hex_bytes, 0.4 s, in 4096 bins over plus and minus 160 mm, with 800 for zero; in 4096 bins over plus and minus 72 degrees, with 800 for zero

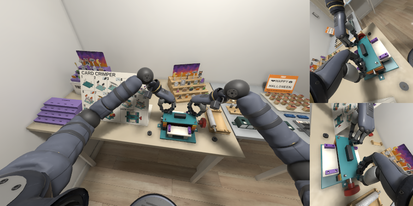R 211 407 373, 1 100 -1, -67 1 75, 16, tips 15 31 124, 24 62 124, 6 62 124, -10 40 59, -21 40 54. L 61 409 394, -1 100 -1, -100 -1 3, 16, tips 14 -31 124, 24 -64 125, 5 -62 124, -10 -40 60, -21 -39 54. Base. Camera 522, 0 67 74, 100 0 0

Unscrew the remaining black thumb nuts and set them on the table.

7FD7FB7FE7FE7FD286F827E271385D80E8648237FE8518298027FE7F87FB8007EF7FB8087FC8017F6289F8C7DF8E88578057A881D8017B98228017FA7ED7FB7F47EF800800800
